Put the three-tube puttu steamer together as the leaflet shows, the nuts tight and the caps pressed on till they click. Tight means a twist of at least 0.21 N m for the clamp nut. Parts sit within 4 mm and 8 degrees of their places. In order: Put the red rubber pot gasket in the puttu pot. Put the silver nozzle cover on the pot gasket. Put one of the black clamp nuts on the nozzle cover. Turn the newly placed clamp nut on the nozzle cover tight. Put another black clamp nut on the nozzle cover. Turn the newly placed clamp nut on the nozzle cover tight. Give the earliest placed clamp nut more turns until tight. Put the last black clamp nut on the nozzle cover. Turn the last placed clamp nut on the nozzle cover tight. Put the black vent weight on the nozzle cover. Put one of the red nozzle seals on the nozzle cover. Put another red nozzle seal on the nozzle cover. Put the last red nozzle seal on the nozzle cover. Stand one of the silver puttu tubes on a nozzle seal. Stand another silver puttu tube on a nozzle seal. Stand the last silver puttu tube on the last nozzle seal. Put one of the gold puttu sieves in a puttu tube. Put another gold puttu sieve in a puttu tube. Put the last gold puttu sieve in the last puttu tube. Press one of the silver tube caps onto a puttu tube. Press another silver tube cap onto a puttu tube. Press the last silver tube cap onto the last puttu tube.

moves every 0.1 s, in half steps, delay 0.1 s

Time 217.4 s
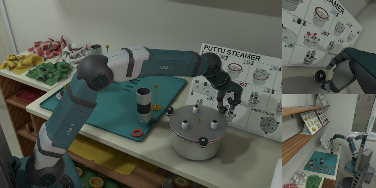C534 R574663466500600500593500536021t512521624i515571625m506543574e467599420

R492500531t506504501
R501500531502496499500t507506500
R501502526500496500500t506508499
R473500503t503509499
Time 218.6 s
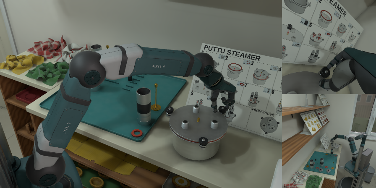C534 R569662465500600500593500537021t515523624i515574626m506543574e462596419

R499500474
R531502496i500497499
R558502518i500498500
R541504522i500500501
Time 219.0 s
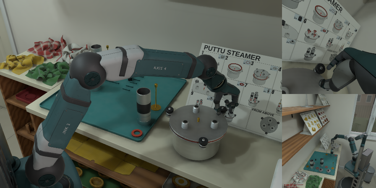C534 R573662462500600500594500535019t515522624i515570625m506543574e463596418

R502500517500498500500
R478496517502496499500
R480500523500496500500t503501500
R488502529500494500500t504502500
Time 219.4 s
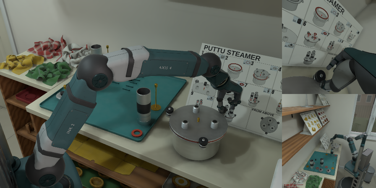C534 R574663466500600500593500536021t511521624i515571626m506543574e467598420

R494500532t506503500
R501500531500496500500t507506500
R503500524500496500500t505508499
R473500503t502509499
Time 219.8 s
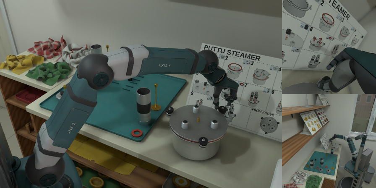C534 R573663472500600500592500540022t517519625i515571626m506543574e467599422

R442500479t500504499
R458496476t498499500
R498500483500504500500
R521504484t498498500
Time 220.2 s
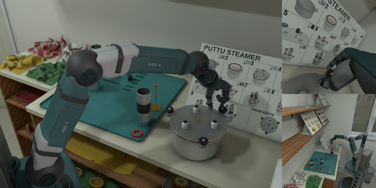C534 R565662469501600500592499540017t517524624i515571626m506543574e461595420

R519500476500506500500i500500499
R513498470500506500500t499499500
R511500467500506500500
R501500467500506500500
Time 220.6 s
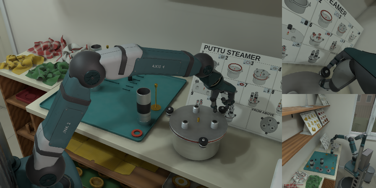C534 R569663465500600500593500537021t515523624i515574625m506543574e462595419

R496500471i500496499
R512500489i500497500
R528502505
R525502507i500500501
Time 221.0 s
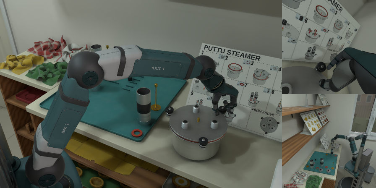C534 R570663462500600500594500535019t515523624i515571625m506543574e462595418

hold
R500498500500500500500
hold
R500502503
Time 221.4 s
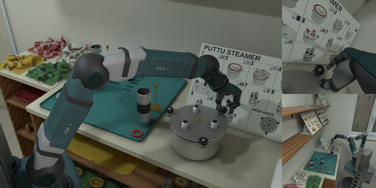C534 R573663462500600500594500535019t515523624i515571626m506543574e465597419

R497502508500498500500
R495504518500496500500
R493506522500496500500
R493504522500496500500
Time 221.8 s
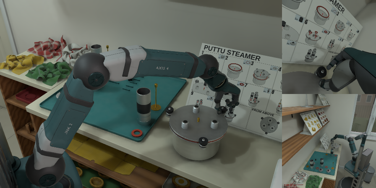C534 R572663465500600500593500536019t515523624i515571626m506543574e465597419

R495502512
hold
R498500501
hold
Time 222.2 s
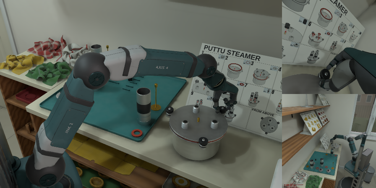C534 R571664467500600500593500537019t515523624i515571626m506543574e465597420

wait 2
Rt500504500i500493499
hold
Ri500494500
Rt500499500i500496500
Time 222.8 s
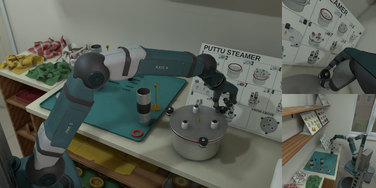C534 R571664467500600500593500537015t515525624i515566625m506543574e465597420

Ri500498500
Rt500506499i500495499m500500499
Rt501512498i502490497m500500497
Rt501516496i502486495
Ri502486495m500500497
Rt501516496i502485495m500500497
Rm500500497
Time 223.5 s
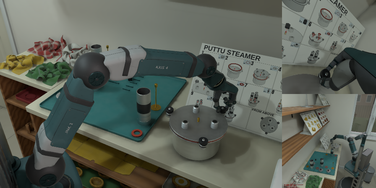C534 R571664467500600500593500537011t515527624i515563625m506543571e465597420

Rm500500497
hold
Rm500500497
hold
Rm500500497
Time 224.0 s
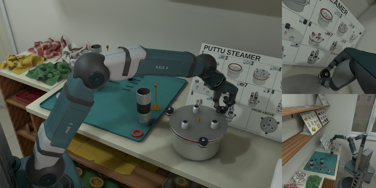C534 R571664467500600500593500537011t515527624i515563625m507543566e465597420

hold
hold
Rm500501498
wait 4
Rt501508498i502492498m500500501
Rt500496500i500504500m500500502
Rt498495500i501505500m500500503
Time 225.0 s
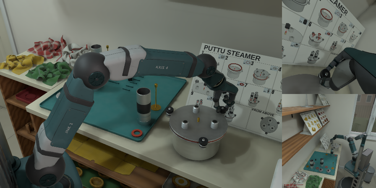C534 R571664467500600500593500537012t515526624i516563625m507544563e465597420

Rt493497500i507503500m500500503
Rt487502500i512498500
Rt486507500i514493500m500500502
Rt490508500i509492500
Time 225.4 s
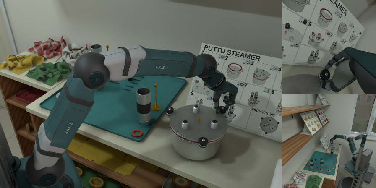C534 R571664467500600500593500537017t508523624i523567625m507544566e465597420

Rt500510500i501490499m500500502
Rt508514499i493486496
Rt512516498i491484494
Rt514510499i493488495
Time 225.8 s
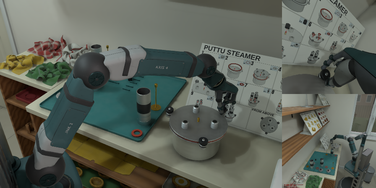C534 R571664467500600500593500537003t501533624i530557625m507544568e465597420

Ri493488495
Rt514510498i492488495
Rt514511497i492488494m500500501
Rt514513496i493487494
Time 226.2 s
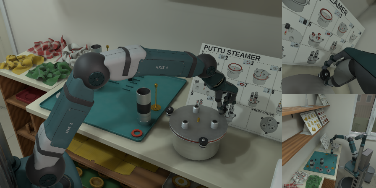C534 R571664467500600500593500537005t504531625i528558625m507544568e465597420

Rt514515495i494486494
hold
Rt511518494i497484494
Rt510519494
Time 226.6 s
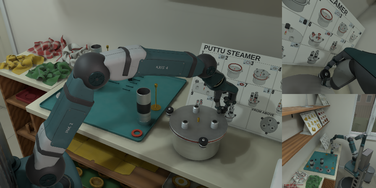C534 R571664467500600500593500538011t511527625i519562626m507544569e465597420

Rt504500499i497501499
Rt503497499i498504499
Rt501496500i499505500
Rt495497500i503503500
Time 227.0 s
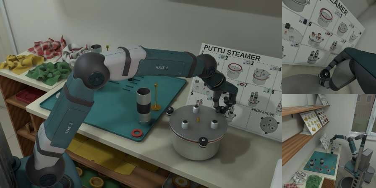C534 R571664467500600500593500538015t516525624i515565625m507544569e465597420

Rt488501500i510499500
Rt484505500i514494500
Rt486508500i513492500
Rt495509500i505491499
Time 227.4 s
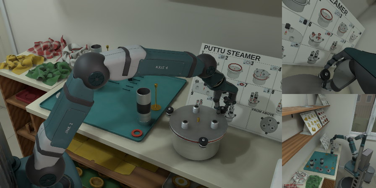C534 R571664467500600500593500538017t508523624i522566625m507544569e465597420

Rt506513499i497488497
Rt512516498i491485495
Rt514510499
hold
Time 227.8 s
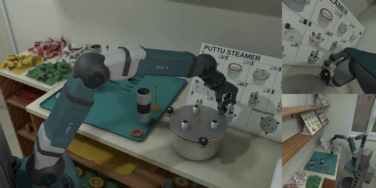C534 R571664467500600500593500537003t501533624i530557625m507544569e465597420

Rt514510498i494488495
Rt514512497i493487494
Rt514513496i493487494
Rt514514495i493486493
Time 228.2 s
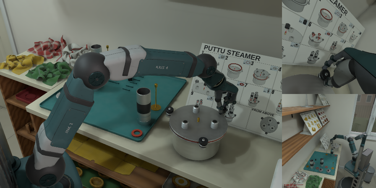C534 R571664467500600500593500538007t504530625i526559625m507544569e465597420

Rt514516495i494485494
hold
Rt511519494
Rt505501499i498500499
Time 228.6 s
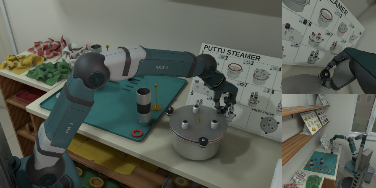C534 R571664467500600500593500538012t512526625i518562625m507544569e465597420

Rt503498499i498503499
Rt502496500i499504500
Rt498497500i501503500
Rt491499500i507501500
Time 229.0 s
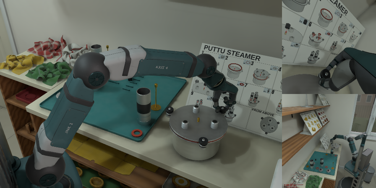C534 R571664467500600500593500538016t517524624i515566625m507544569e465597420

Rt485504500i513496500
Rt484508500i514493500
Rt491509500i509492500
Rt501511499i500490498
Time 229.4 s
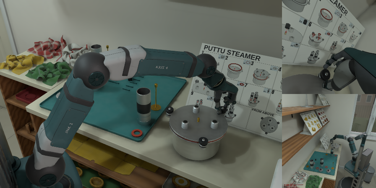C534 R571664467500600500593500538015t505524625i526565625m507544569e465597420

Rt510515499i493486496
Rt513515497i491484494
Rt514510499i492487496
Rt514510498i493488495
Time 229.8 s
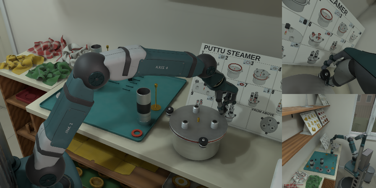C534 R571664467500600500593500537003t502533625i530557625m507544569e465597420

Rt514511498i493487494
R500500500t514512496i493487493
Rt514514496i492487494
Rt515515495
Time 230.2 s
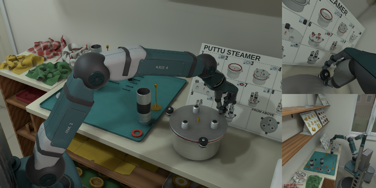C534 R571664467500600500593500537007t504530625i526559625m507544569e465597420

Ri495485494
Rt512518494
Rt510519494
Rt505500500i498502500
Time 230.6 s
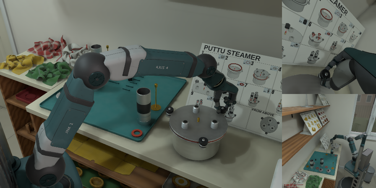C534 R571664467500600500593500538013t512526625i517563625m507544569e465597420

Rt503497500i498505500
Rt501497500
Rt495499499i504502499
Rt487502500i511498500
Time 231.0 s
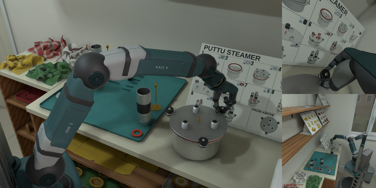C534 R571664467500600500593500538018t516523625i515567625m507544569e465597420

Rt484506500i515494500
Rt488508500i512492500
Rt497510500i503491499
Rt507513499i495487497
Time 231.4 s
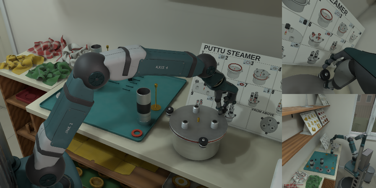C534 R571664467500600500593500538011t500527625i530562625m507544569e465597420

Rt512516498i491484495
Rt514511499i492487496
Rt514510499i493487495
Ri494487495
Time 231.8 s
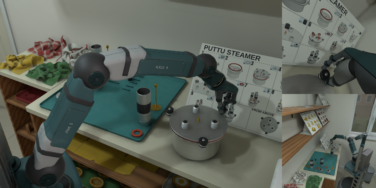C534 R571664467500600500593500537004t501532625i529558626m507544569e465597420

Rt513512498
Ri494487494
Rt513513497
Ri494487494
